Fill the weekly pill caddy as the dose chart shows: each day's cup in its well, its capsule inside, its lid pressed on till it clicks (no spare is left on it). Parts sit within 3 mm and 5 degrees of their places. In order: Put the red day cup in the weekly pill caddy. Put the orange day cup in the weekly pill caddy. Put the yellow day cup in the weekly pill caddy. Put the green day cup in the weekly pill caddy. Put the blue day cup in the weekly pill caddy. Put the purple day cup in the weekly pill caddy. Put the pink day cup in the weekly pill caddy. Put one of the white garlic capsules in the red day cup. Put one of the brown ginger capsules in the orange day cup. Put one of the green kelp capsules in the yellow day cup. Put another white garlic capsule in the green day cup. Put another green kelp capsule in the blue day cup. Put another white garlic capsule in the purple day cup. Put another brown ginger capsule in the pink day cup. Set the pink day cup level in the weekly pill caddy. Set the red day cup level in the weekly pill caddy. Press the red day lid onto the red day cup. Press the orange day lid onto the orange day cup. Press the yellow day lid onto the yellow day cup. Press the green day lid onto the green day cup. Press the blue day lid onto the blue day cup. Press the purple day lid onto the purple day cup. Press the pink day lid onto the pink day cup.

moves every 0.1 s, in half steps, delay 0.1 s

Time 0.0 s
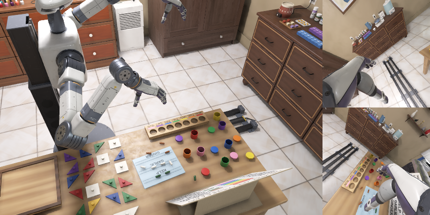C546 R488689444500600500595500532096t515488623i521606624m504606625r487607622l472604602e415696403 L518655561500600500405500468096t515512623i521394624m504394625r487393622l472396602e436638604

hold
B501500498
B502500494
B505500487
B507500479
B510500472
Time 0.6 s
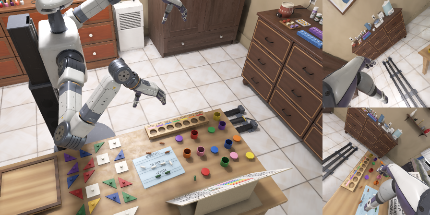C546 R487689442500600500595500530096t515488623i521606624m504606625r487607622l472604602e412696402 L520655558500600500405500470096t515512623i521394624m504394625r487393622l472396602e440638602

B512501466
B515501459
B518502453
B521503447
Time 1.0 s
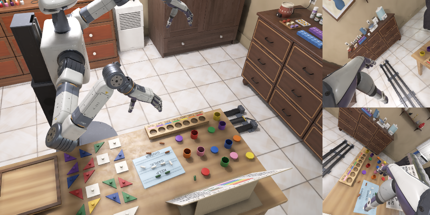C546 R482689432500600500598500520096t515488623i521606624m504606625r487607622l472604602e403696400 L527655544500600500402500480096t515512623i521394624m504394625r487393622l472396602e453638596

B524504441
B526505437
B529507432
B531509428
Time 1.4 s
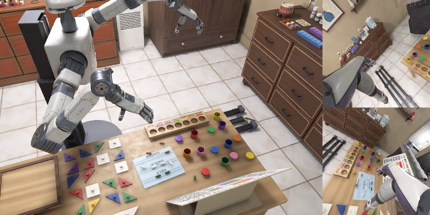C546 R473689418500600500600500503096t515488623i521606624m504606625r487607622l472604602e388696400 L536655520500600500400500497096t515512623i521394624m504394625r487393622l472396602e473638584

B533511423
B534514420
B536517416
B537520413
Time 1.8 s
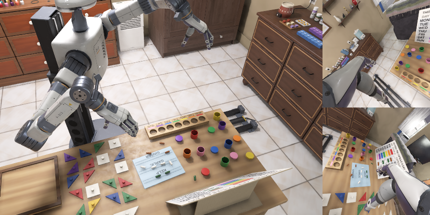C546 R457689405500600500598500481096t515488623i521606624m504606625r487607622l472604602e371696407 L542655491500600500402500519096t515512623i521394624m504394625r487393622l472396602e495638567

B536523413
B535526411
B535528409
B533530410
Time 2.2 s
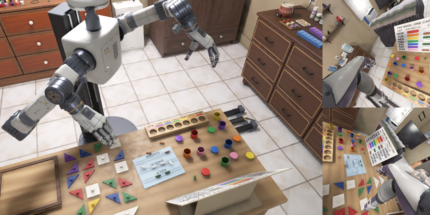C546 R437689400500600500590500457096t515488623i521606624m504606625r487607622l472604602e354696424 L541655462500600500410500543096t515512623i521394624m504394625r487393622l472396602e514638547

B530533411
B527534411
B525534412
B522535414
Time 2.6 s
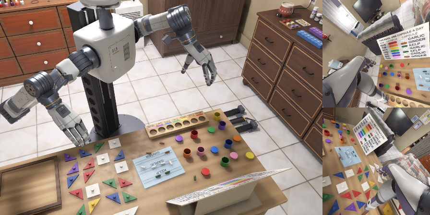C546 R416689404500600500576500435096t515488623i521606624m504606625r487607622l472604602e341696449 L532655438500600500424500565096t515512623i521394624m504394625r487393622l472396602e527638528

B518534418
B515533421
B513532423
B510530427
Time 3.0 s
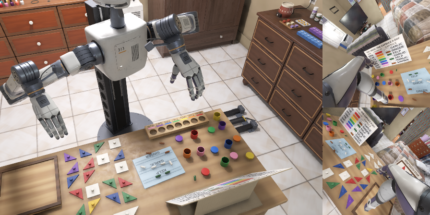C546 R396689416500600500559500419096t515488623i521606624m504606625r487607622l472604602e334696477 L516655422500600500441500581096t515512623i521394624m504394625r487393622l472396602e533638512

B508528432
B505525437
B504523442
B503520448
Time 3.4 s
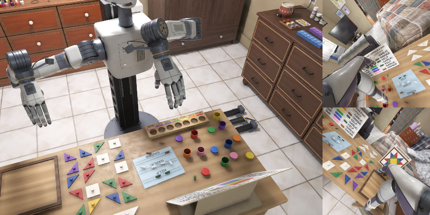C546 R380689432500600500543500409096t515488623i521606624m504606625r487607622l472604602e330696503 L500655415500600500457500590096t515512623i521394624m504394625r487393622l472396602e533638500

B501517454
B500514460
B500512467
B500509474
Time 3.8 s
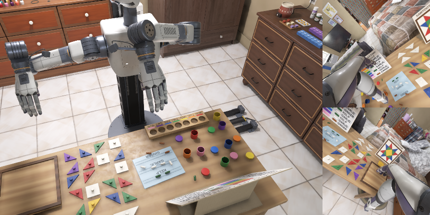C546 R370689444500600500531500405096t515488623i521606624m504606625r487607622l472604602e330696520 L487655413500600500469500595096t515512623i521394624m504394625r487393622l472396602e530638493

B500507480
B500504487
hold
hold
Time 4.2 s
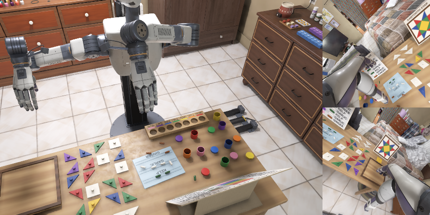C546 R366689450500600500526500403096t515488623i521606624m504606625r487607622l472604602e330696526 L481655412500600500474500597096t515512623i521394624m504394625r487393622l472396602e529638491

hold
hold
hold
hold
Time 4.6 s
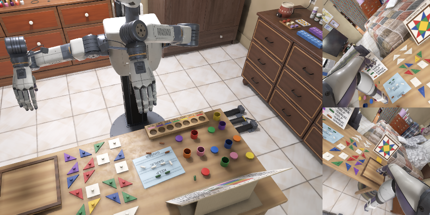C546 R366689450500600500526500403096t515488623i521606624m504606625r487607622l472604602e330696526 L481655412500600500474500597096t515512623i521394624m504394625r487393622l472396602e529638491

hold
Li501500500r500507501l500501500
Li502500500m501500500r500533498l502518507
Lm502500500r502561474l505549500
Li502500500r502553453l507562474
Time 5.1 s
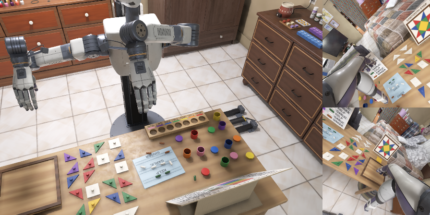C546 R366689450500600500526500403096t515488623i521606624m504606625r487607622l472604602e330696526 L481655412500600500474500597096t515512623i523395624m505394625r486433616l473420609e529638491

Lr504528453l505541454
Lr502506474l503514463
Lr500501492
Lr500500495l501499493
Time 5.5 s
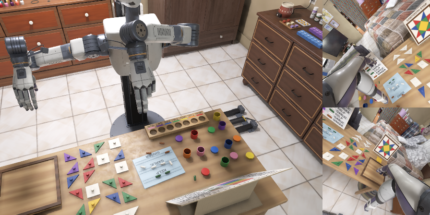C546 R366689450500600500526500403096t515488623i521606624m504606625r487607622l472604602e330696526 L481655412500600500474500597096t515512623i524395624m506394625r490460570l479462564e529638491

L506506503t500490501i500514501m500511500
L517522511t500488501i500515501m500512500e536500504
L535544520500498500500t500486501i500512500m500512500l500500499
L551562528t500488500i500511500m500512500
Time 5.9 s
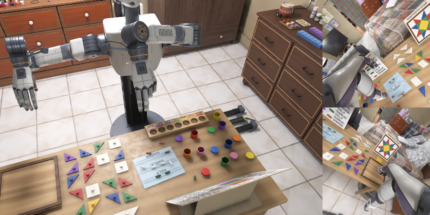C546 R366689450500600500526500403096t515488623i521606624m504606625r487607622l472604602e330696526 L484659414500600500474500597077t515500624i524410625m506406625r490460566l479461560e535638492

L563576535t500488500i500511500m500512500
L567582537500498500500t500490500i500505500m500511500
L571588540t500496500i500504500m500505500
L569588541502496499500t500497500m500503500
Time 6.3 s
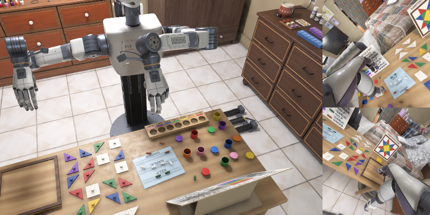C546 R366689450500600500526500403096t515488623i521606624m504606625r487607622l472604602e330696526 L496674421500600499473501596054t515488624i524419626m506419625r490460566l479461559e554644495

L570586542t500493499i499505499m500504499r500499499
L572588542t500498500i500501500m501501500
L572588542501498502500i500499500
L571588540
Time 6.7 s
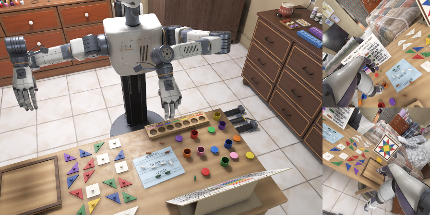C546 R366689450500600500526500403096t515488623i521606624m504606625r487607622l472604602e330696526 L509690429500600500471500596049t515485624i524421625m507421625r490459566l479461559e571653501

L571588540500496500500r500500501
L571588540
L572588542
L572588542502498499500
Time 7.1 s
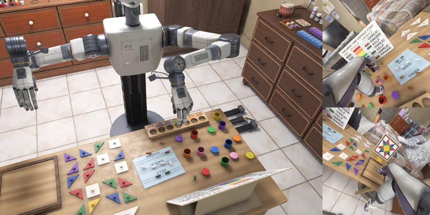C546 R366689450500600500526500403096t515488623i521606624m504606625r487607622l472604602e330696526 L523707437500600499469501595050t515485624i524421625m507420625r490459566l479461559e584662509

L572588542
L571588540500496500500
L568586539
L564582536
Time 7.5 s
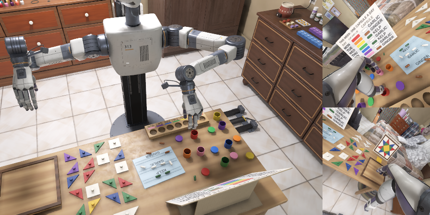C546 R366689450500600500526500403096t515488623i521606624m504606625r487607622l472604602e330696526 L536724445500600499467501595050t515485624i524421625m507420625r490459566l479461559e594671521

L555578532500498500500
L544574524
L529568516
L516558510502498499500
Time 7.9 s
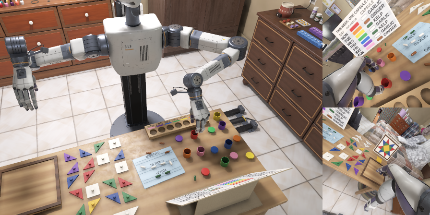C546 R366689450500600500526500403096t515488623i521606624m504606625r487607622l472604602e330696526 L545738450500600500467501594050t515485624i524421625m507420625r490459566l479461559e599678529

L507546505
L503534501
L500522500
hold
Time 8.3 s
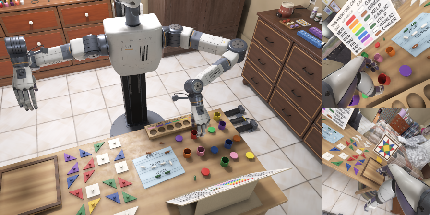C546 R366689450500600500526500403096t515488623i521606624m504606625r487607622l472604602e330696526 L545745451500600500466500594050t515485624i524421625m507420625r490459566l479461559e599681529

hold
hold
L496514502
L495530503e496506493
L496538505
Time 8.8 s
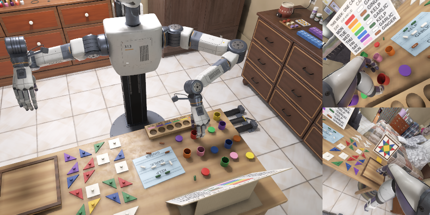C546 R366689450500600500526500403096t515488623i521606624m504606625r487607622l472604602e330696526 L545747451501600500466500594050t515485624i524421625m507420625r490459566l479461559e598682528

L498532501
L498520501
hold
hold
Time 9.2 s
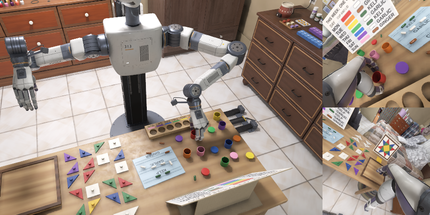C546 R366689450500600500526500403096t515488623i521606624m504606625r487607622l472604602e330696526 L545752451500600500466500594050t515485624i524421625m507420625r490459566l479461559e598684528

hold
Lt500494500i500506500m500506500
Lt500488500i500512500m500512500
Li500512500m500512500
Lt500494499i500502500m499503499r500500499
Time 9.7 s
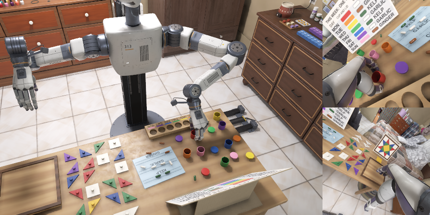C546 R366689450500600500526500403096t515488623i521606624m504606625r487607622l472604602e330696526 L544752451500600500466500594033t515477625i524429625m507429626r490459566l479461559e598684528

Lt501487497i499505499m499504498r500500497l500500498
Lt502478493i498509497m499508496
L500498500t502478493i499512496m500510496r500500497l501500497
L500482500t502478493i499514496m500512496r500500497
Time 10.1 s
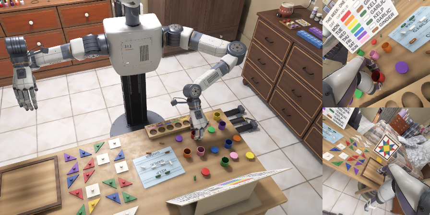C546 R366689450500600500526500403096t515488623i521606624m504606625r487607622l472604602e330696526 L544752451500600500466500594028t515473624i523430625m506431625r490460564l479461558e598684528

L502462504t502479494l501499498
L507442514i498513497r500500497l500500498
L515434528l500500498
L529446555t502478493m500510497r500500497l500500498
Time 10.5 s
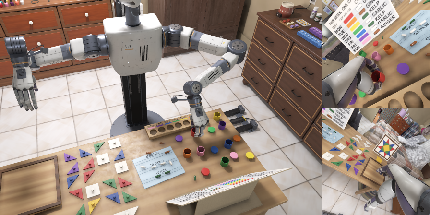C546 R366689450500600500526500403096t515488623i521606624m504606625r487607622l472604602e330696526 L545745453501600500466500594028t515474624i524431625m506431624r491460560l479460555e600680531

L540466576
L543486586r499499498l500499498
L540496581
L534506570501500502500
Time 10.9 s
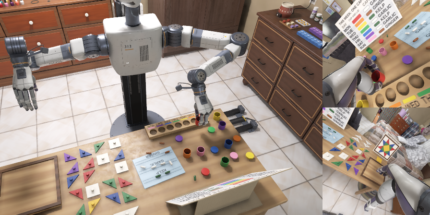C546 R366689450500600500526500403096t515488623i521606624m504606625r487607622l472604602e330696526 L552739467500600500466500594028t515474624i524431625m506431625r490459558l479460552e605679549

L529512559t503478493r500499499l500499499
L521522543
L515526528
L507526512r500499499
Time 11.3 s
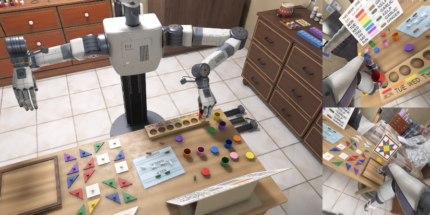C546 R366689450500600500526500403096t515488623i521606624m504606625r487607622l472604602e330696526 L557741477500600500466500594028t515474624i524431625m506431625r490458557l478458551e607680561

L502520504
L500512500
hold
hold
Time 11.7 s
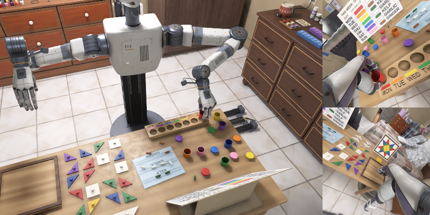C546 R366689450500600500526500403096t515488623i521606624m504606625r487607622l472604602e330696526 L557745478500600500466500594028t515474624i524431625m506431625r490458556l478458551e607681561

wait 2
L496504502
L495508503
L495512503
L498512501
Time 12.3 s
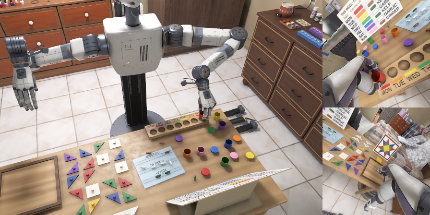C546 R366689450500600500526500403096t515488623i521606624m504606625r487607622l472604602e330696526 L557746479500600500466500594028t515474624i524431625m506431625r490458556l478458551e607682561

L500512500
L500512500
L500512500
L498514501
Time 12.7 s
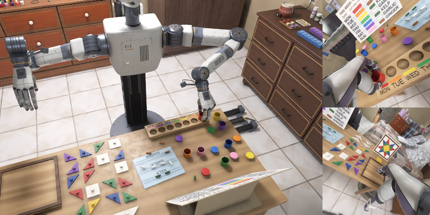C546 R366689450500600500526500403096t515488623i521606624m504606625r487607622l472604602e330696526 L557748479500600500466500594028t514474624i524431625m506431625r490458556l478458551e606682560

L500500500
hold
hold
hold
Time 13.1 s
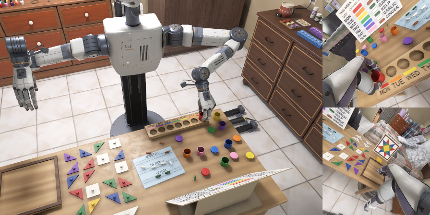C546 R366689450500600500526500403096t515488623i521606624m504606625r487607622l472604602e330696526 L557748479500600500466500594028t514474624i524431625m506431625r490458556l478458551e606682560

L498500501
hold
hold
L498502501
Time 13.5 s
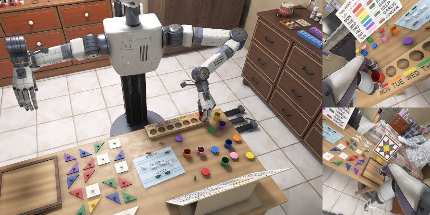C546 R366689450500600500526500403096t515488623i521606624m504606625r487607622l472604602e330696526 L557748479500600500466500594028t514474624i524431625m506431625r490458556l478458551e606682560

L498506501
L498510501
L498512501
L500510500
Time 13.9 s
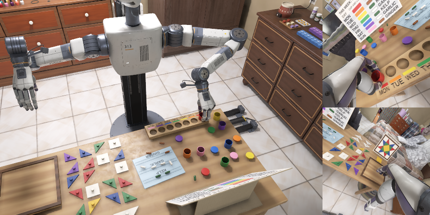C546 R366689450500600500526500403096t515488623i521606624m504606625r487607622l472604602e330696526 L557749479500600500466500594028t514474624i524431625m506431625r490458556l478458551e606683560

L500510500
Lt504478493i498513496
L500506500500500500500
hold
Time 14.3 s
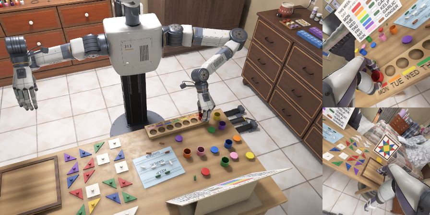C546 R366689450500600500526500403096t515488623i521606624m504606625r487607622l472604602e330696526 L557750479500600500466500594028t514474624i524431625m506431625r490458556l478458551e606683560

hold
L500500500
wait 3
Lt504479494i498513497
L500502500t502490498i499506499m500505499
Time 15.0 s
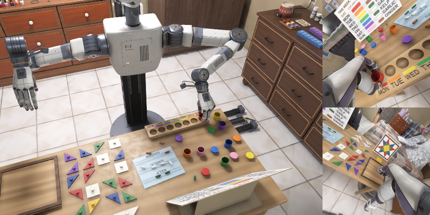C546 R366689450500600500526500403096t515488623i521606624m504606625r487607622l472604602e330696526 L557750479500600500466500594028t515474624i524431625m506431625r490458556l478458551e606683560

L500504500t500501500i500499500m500499500
L500506500t500502500i500498500m500498500
Lt500504500i500496500m500496500
Lt500508500i500493500m500493500r500501502l500501501
Lt501510500i500492500m500493500r500501504l501503503
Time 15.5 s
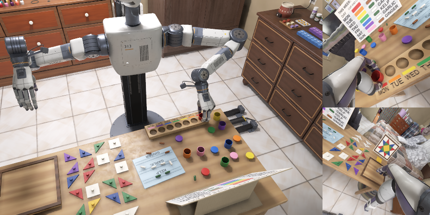C546 R366689450500600500526500403096t515488623i521606624m504606625r487607622l472604602e330696526 L557750479500600500466500594033t514476624i524428625m506428625r490458556l478458551e606683560

Lt501510500i500492500m500493500l501502505
Lt501508501i500496501r500501506l500501503
Li500502500m500496501l500500502
L501504502t500502501i499500500r500501505l500500504
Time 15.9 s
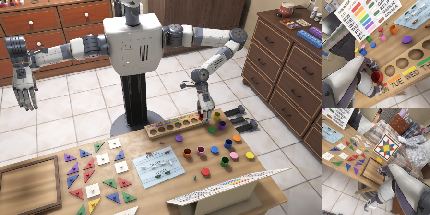C546 R366689450500600500526500403096t515488623i521606624m504606625r487607622l472604602e330696526 L557750479500600500466500594048t515483624i524420626m506421625r490459562l478461556e606683560

L498490501t500493500i499503500m500504500r500500502l501500503
L497470499t501485498i499506499m500508498r500499498l500499500
L490456476t501479496i500510499m500511498r500500497l501500497
L477454447t500507501i501500500m500499501r500500502l500500502
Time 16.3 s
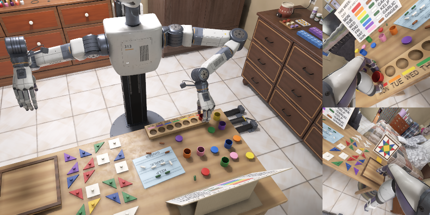C546 R366689450500600500526500403096t515488623i521606624m504606625r487607622l472604602e330696526 L556747478500600500466500594033t516473623i523425625m506425624r490459564l479460557e606682559

L463468416t499514502i501496501r500500502l500500502
L456484399t499515502r500500502l500500502
L453496394t500505500r500500501l500500501
L452498392e457496383
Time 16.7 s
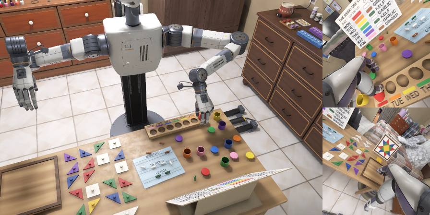C546 R366689450500600500526500403096t515488623i521606624m504606625r487607622l472604602e330696526 L550741463500600500466500594045t515484625i524423626m506423626r490460565l479461559e603681539

L450500393e451496390
L450500393e446494397
L453500398
L455498402
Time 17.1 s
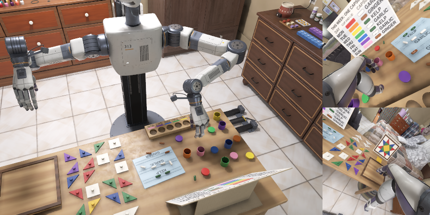C546 R366689450500600500526500403096t515488623i521606624m504606625r487607622l472604602e330696526 L541741442500600501466499594046t515484624i524423626m506423626r490460566l478461560e593680519

L462502414
L466508427
L477514447
L486518469
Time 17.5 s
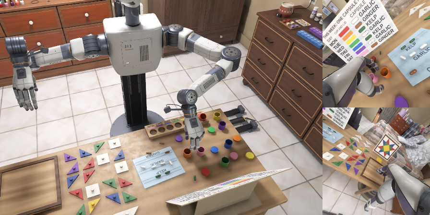C546 R366689450500600500526500403096t515488623i521606624m504606625r487607622l472604602e330696526 L534742426500600501466499594046t515484624i524423626m506423626r490460566l478461560e584681507

L495516487
L498510496
hold
hold
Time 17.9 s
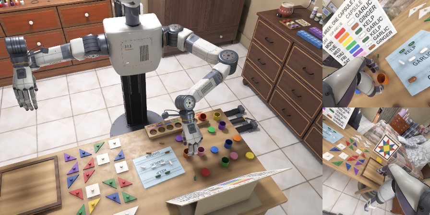C546 R366689450500600500526500403096t515488623i521606624m504606625r487607622l472604602e330696526 L533745423500600500466500594046t515484624i524423626m506423626r490460566l478461560e583683506

L500518500
L502532499
L502542499
L502532499
